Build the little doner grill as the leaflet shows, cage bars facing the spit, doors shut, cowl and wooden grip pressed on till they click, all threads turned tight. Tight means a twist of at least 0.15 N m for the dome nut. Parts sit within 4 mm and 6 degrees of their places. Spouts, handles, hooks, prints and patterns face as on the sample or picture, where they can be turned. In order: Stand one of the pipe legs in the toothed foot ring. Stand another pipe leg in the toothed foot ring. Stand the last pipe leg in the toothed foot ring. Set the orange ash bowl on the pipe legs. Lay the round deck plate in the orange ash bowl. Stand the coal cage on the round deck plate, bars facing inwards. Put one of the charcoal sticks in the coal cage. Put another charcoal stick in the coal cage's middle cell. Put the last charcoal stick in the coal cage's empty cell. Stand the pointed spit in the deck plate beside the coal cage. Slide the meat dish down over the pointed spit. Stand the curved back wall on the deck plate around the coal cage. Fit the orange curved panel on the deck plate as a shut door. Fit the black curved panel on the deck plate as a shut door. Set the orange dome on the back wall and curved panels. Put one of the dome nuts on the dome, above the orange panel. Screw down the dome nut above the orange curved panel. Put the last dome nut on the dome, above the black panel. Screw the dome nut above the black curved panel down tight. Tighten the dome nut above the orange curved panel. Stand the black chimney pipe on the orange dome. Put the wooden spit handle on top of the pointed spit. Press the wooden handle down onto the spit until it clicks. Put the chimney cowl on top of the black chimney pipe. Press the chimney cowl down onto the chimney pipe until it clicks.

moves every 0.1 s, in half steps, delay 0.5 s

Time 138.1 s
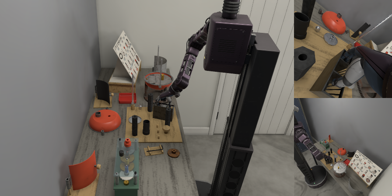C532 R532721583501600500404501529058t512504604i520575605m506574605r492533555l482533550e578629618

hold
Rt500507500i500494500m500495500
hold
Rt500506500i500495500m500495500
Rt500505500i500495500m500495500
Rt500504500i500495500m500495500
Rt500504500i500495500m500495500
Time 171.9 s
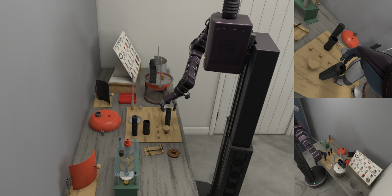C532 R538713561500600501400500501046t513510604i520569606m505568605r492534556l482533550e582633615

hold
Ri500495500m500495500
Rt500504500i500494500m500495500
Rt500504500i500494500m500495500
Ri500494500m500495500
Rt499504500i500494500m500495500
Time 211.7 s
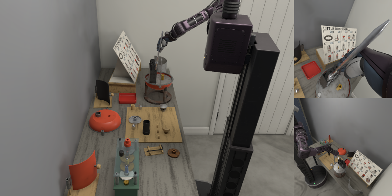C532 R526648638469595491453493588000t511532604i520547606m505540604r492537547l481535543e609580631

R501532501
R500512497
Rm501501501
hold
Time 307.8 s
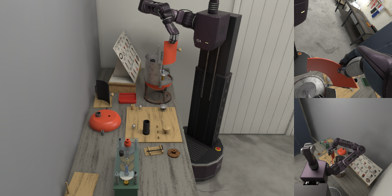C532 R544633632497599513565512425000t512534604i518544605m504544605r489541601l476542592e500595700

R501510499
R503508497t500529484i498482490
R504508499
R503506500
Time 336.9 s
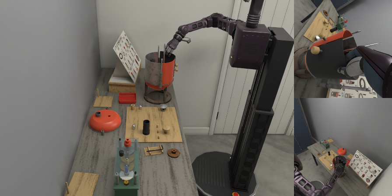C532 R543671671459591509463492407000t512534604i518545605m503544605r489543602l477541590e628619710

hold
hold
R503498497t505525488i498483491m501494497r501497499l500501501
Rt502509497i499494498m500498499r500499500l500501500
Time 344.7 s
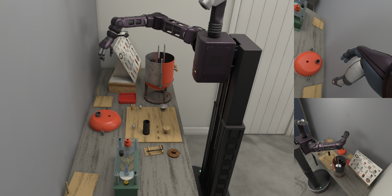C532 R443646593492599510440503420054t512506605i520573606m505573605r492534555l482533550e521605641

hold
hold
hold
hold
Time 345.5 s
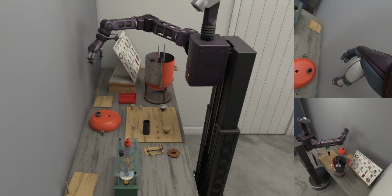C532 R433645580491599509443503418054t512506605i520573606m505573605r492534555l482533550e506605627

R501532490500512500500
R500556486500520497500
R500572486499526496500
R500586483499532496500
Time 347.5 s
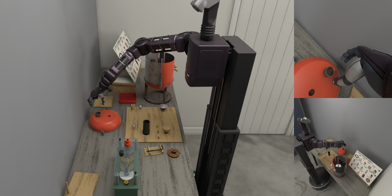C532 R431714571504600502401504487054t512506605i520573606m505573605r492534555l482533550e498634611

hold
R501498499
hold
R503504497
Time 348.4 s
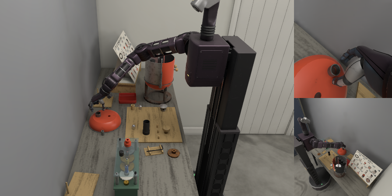C532 R430722571504600500400504496054t512506605i520573606m505573605r492534555l482533550e498642607

R501516499
R503508497
hold
hold
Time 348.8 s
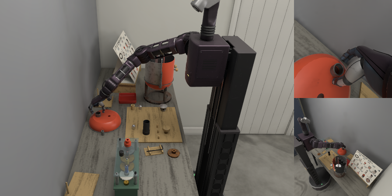C532 R430726571504600500400504496054t512506605i520573606m505573605r492534555l482533550e499645604

hold
Rt500504500i500496500m500495500
hold
Rt500504500i500496500m501500500
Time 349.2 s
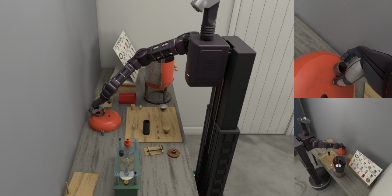C532 R430731571504600500400504496054t512506605i520573606m505573605r492534555l482533550e499648602

Rt500504500i500495500
Rt500504500i500495500m500501500
Rt500504500i500500499
Rt500504500i500502500
Rt500504500
R501498499t500504500
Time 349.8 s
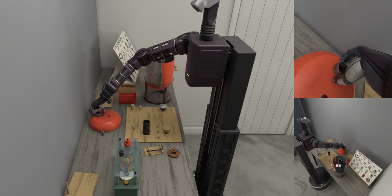C532 R430731571503600500400504496048t512510605i520569606m505571606r492534555l482533550e499648602

Rt500504500
Rt500501500
Rt501510497i499494499m500494499l500500499
Rt502522493i499488498m500488497r500500498l500500498
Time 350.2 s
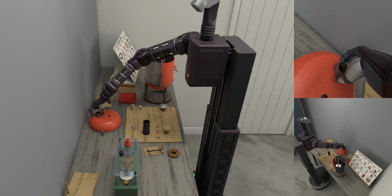C532 R430731571504600500400504496043t513514605i520567605m505572605r492534555l482533550e499648602

Rt503530489i499485497m500484496l501500498
Rt503528490m499483496r500500498l501501498
Rt503526490i498483496m500490498r500500498l501501498
Rt503526490i498482496m500490498r500500498l500500498
Rt503527490i498481496r500500498l500500498
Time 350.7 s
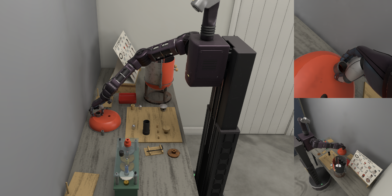C532 R430731571504600500400504496037t513518604i520565605m505572605r492534555l482533549e499648602

Ri498482496r500500498l500500498
hold
R501492499500500497500r500500498l500500498
R501484499500500492500
R499476499501500487500e489472494
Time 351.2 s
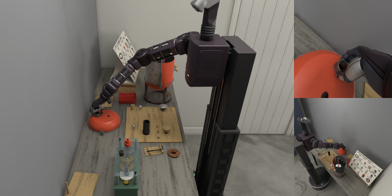C532 R430731571503600500400503496027t513523604i520563605m505562604r492534551l482533546e499648602

R500468497501500484500r500501499l500501499e483468492
R500466497501500484500
R501464499501500484500
R500468497501500487500
R501476496500500492500t504529488r499501499l500501500
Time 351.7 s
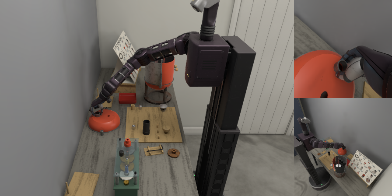C532 R430729571507600500400507496027t512523604i520563605m505562604r492534549l482534544e499647602

R504486496500500494500
hold
R501492499500500497500
hold
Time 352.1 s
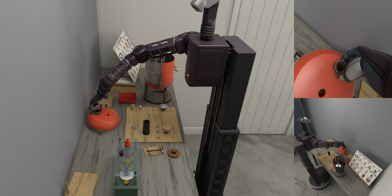C532 R430724571517599501402517496028t512522604i520563605m505563604r492535548l482534543e496642601

hold
R504494499
R504486499
R504474499
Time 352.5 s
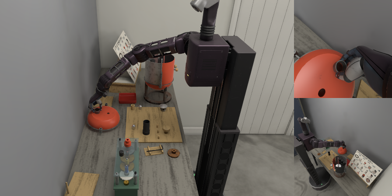C532 R430722571520598501402520496028t512522604i520563605m505563604r491535547l481535543e495640600

R503456500
R504440501500498497500t505529488r500501500
R507426504
R510412507e503446540
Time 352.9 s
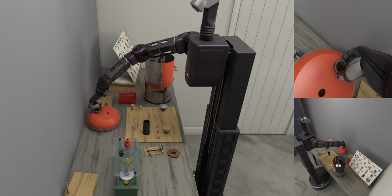C532 R430722571520598501402520496028t512522604i520563605m505563604r491535547l481535543e495641600

R516402516497498497500e504438547
R520390525e514434557
R527388535499498496500e526436562
R531388545499498496500e534438565
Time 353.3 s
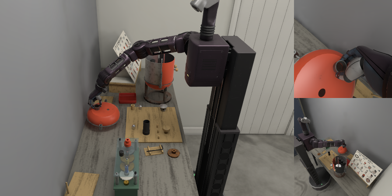C532 R430714571521598501402521495028t512522604i520563605m505563604r491536547l481535543e495636604

R538396555499498496500e540444568
R544404561499498496500e547458566
R548410568499498496500
R551416573499498496500
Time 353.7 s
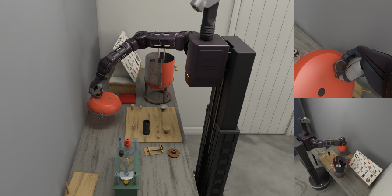C532 R433695575521598500402521494028t513522604i520563605m505563604r491536547l481535543e497625614

R553424578499498496500
R553430578497498494500
R551438573
R547448566499498496500
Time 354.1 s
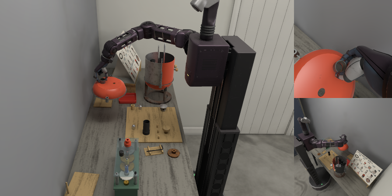C532 R440675587522597499403522492028t513522605i520563605m505563604r491536547l481535543e505614627

R540454556
R533462547
R527470535500500497500
R520478523
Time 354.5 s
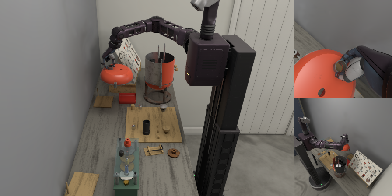C532 R450661603524597498403524491028t513522604i520563605m505563604r491536547l481535543e518609640

R513484513
hold
hold
hold
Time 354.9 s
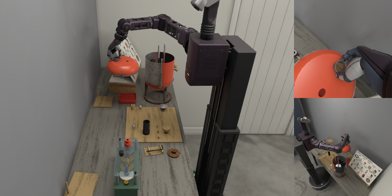C532 R458654614525597497403524490028t512522604i520563605m505563604r491536547l481535543e529608647

R503492497e503492500
R503480497e503480500
R503464497e500468500
R503450497e499454499
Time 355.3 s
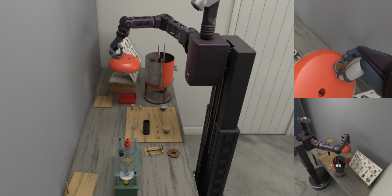C532 R460652617525597497404525490028t512522604i520563605m505563604r491536547l481535543e532608648

R503442497t505528489i498481495e499452499
R503442497e499456499
R503450497e500460500
R503454497e500458500
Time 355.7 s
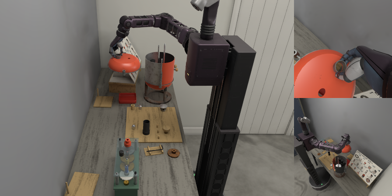C532 R460650617525597497404524490028t512522604i520563605m505563604r491536547l481535543e533607648

R503454497e500456500
R503448497e500454500
R504450496e500454500
R504448496e500454500
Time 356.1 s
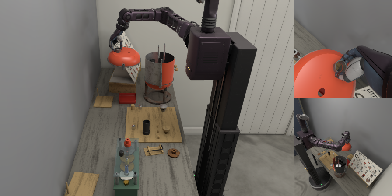C532 R460640617525597497404525490028t513522605i520563605m505563604r491536547l481535543e532598648

R503450497e500454500
R503456497e500454500
R503470497e500462500
R503484497
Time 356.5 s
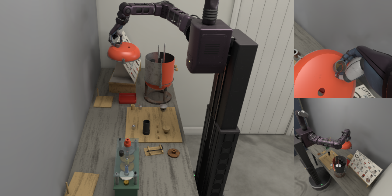C532 R460631617525597497404525490028t513522605i520563605m505563604r491536547l481535543e532590648

hold
hold
R501492496
hold
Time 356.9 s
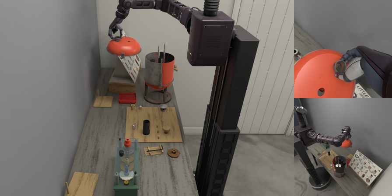C532 R460623617525597497404525490028t513522605i520563605m505563604r491536547l481535543e532580648

hold
Rt503528488 B499505493
B499515478
B499528460
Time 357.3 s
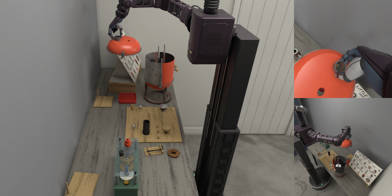C532 R460622617525597497404525490028t514522605i520563605m505563604r491536547l481535543e533578648

B499539445
B498543439
B498542440
B498536449
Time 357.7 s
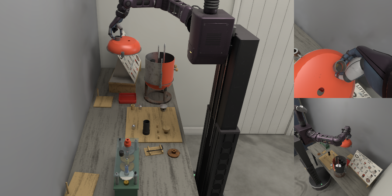C532 R460623618525597497404525491028t513522605i520564605m505563604r491536547l481535543e533578648

B499526463
B499512483
hold
hold
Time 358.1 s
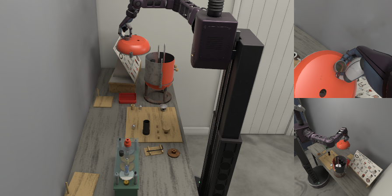C532 R476622619524597494403525506028t512522604i520563605m505563604r491536547l481535543e550578640

hold
hold
hold
hold
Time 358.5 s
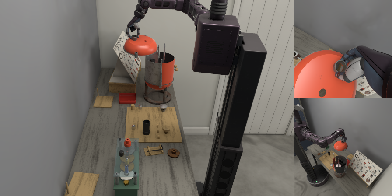C532 R485622620523597491404525515028t512522604i520563605m505563604r491536547l481535543e563578632

hold
hold
R510490504
R518486510
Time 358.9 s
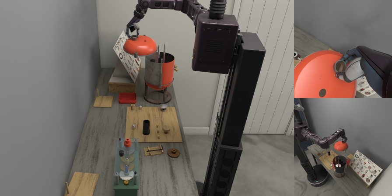C532 R484622621524597491404525515028t512522604i520563605m505563604r491536547l481535543e563578632

R531484520
R541486530501498499500t504527489i498480494
R551484539503494500500
R557482548501492501500
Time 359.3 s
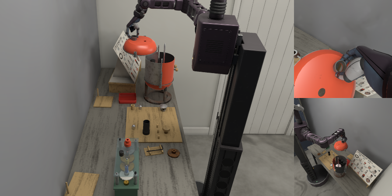C532 R484622621524597491404525515028t513522604i520563605m505563604r491536547l481535543e563578632

R565480556501486501500
R572484561500482500500
R574494562501482499500
R568502559500486497500
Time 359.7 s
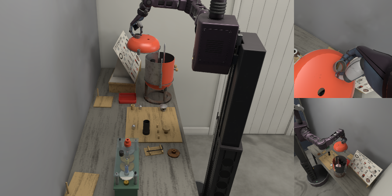C532 R491620626524597492404525514028t513522604i520563605m505563604r491536547l481535543e568579633

R557512554497488494500
R545518545496490493500
R530524530496488493500
R518526516497488494500
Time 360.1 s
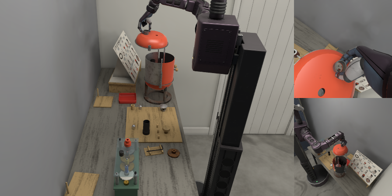C532 R504618638522597495403522504028t513522604i520563605m505563604r491536547l481535543e580582634

R507532504499492496500
R504536499
R500530497
R501520496
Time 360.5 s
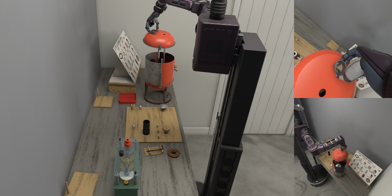C532 R515622650525597495403525496028t512522604i520563605m505563604r491536547l481535543e588585633

R500508494
hold
hold
hold
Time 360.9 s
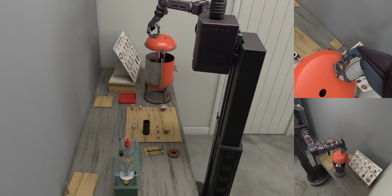C532 R517630651527596495404526491028t512522604i520563605m505563604r491536547l481535543e588585633

hold
hold
R499492496
hold
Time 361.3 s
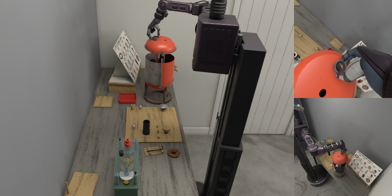C532 R517632651527596495404526491028t512522604i520563605m505563604r491536547l481535543e589586633

hold
hold
R499498496500500497500
R499500496497500497500
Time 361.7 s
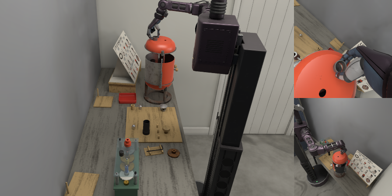C532 R517632651527596495404526491028t512522604i520563605m505563604r491536547l481535543e589586633

R500502497496502496500t506527489m501490497
R500502497496502496500
R500502497496502496500
R499502496496502496500
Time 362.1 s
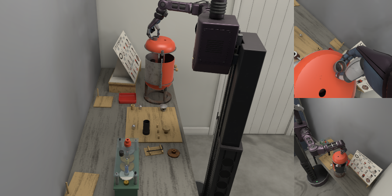C532 R517632651527596495404526491028t512522604i520563605m505563604r491536547l481535543e589585633

R499502496496502496500
R499502496496500496500
R500498497497500497500
hold
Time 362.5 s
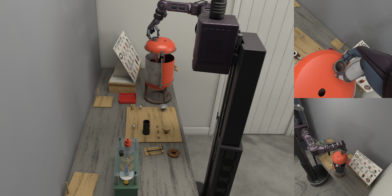C532 R516633651528596492404527491028t514522605i520563605m506563604r491536547l481535543e587585633

hold
hold
R501496496t503528489
R500500497
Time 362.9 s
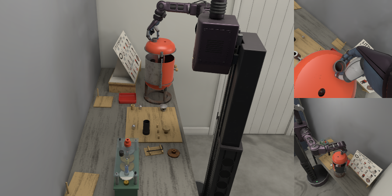C532 R516635651530595488405529490028t514522605i520563605m506563604r491536547l481535543e586585633

R500504497
R500506497499498499500
R500504497
R500504497
R500504494
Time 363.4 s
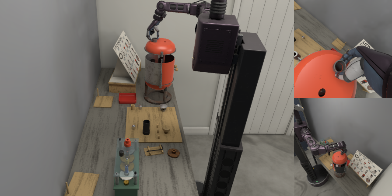C532 R516635651529595488405528491028t513522605i520563605m506563604r491536547l481535543e586585633

R501506496t507528489
R501504496
R501504496
R500504494
